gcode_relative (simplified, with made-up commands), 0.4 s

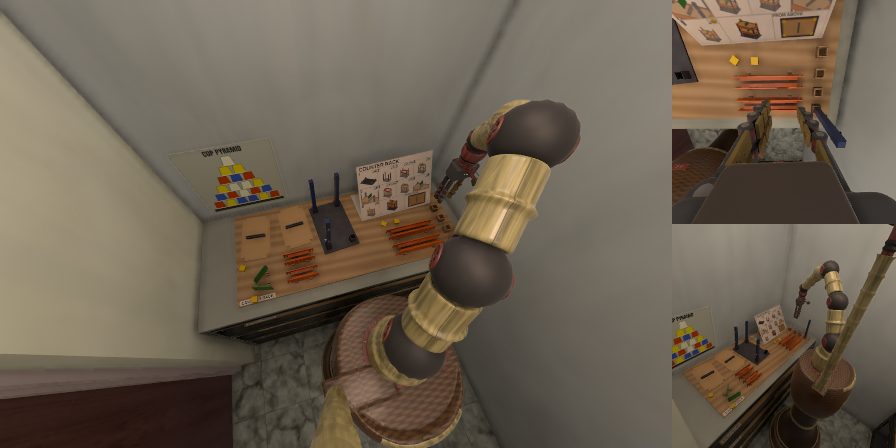R 505 -435 314, 0 1 -100, 3 -100 -1, 42. Base. Camera 45 167 1054, 51 -14 -85, -26 -96 0

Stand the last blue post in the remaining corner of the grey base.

G91 G1 X-54.7 Y-75.6 Z-11.2 A-0.1 B0.0 C-0.7 S42.2
